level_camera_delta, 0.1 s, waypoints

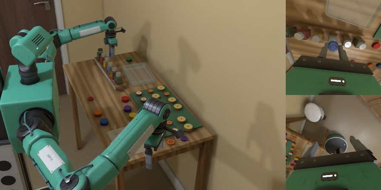R 51 869 909, 0 100 0, -37 0 -93, 110. L -197 981 1969, -1 100 0, 39 0 -92, 36. Base. Camera 1154, 0 55 83, 100 -1 0

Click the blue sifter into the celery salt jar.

R500500500500500500500 L490520500500500500488 B500500500
